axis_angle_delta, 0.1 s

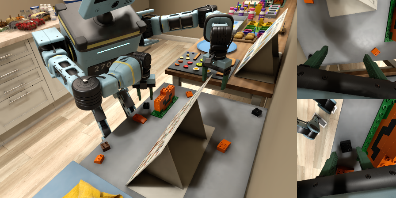R 312 64 63, 1 1 -100, 61 79 1, 48. L 553 275 173, -1 -1 -100, -100 -5 1, 90. Base. Camera 1032 -372 652, -69 43 -58, 58 81 -8

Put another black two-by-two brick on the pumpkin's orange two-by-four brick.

right position: 0.0 0.0 0.0; rotation: 0.42 -0.01 -0.91 0.2
left position: 4.5 4.8 -2.2; rotation: 0.03 -0.10 -0.99 7.0; gripper: 10.0
base: 0.0 0.0 0.0
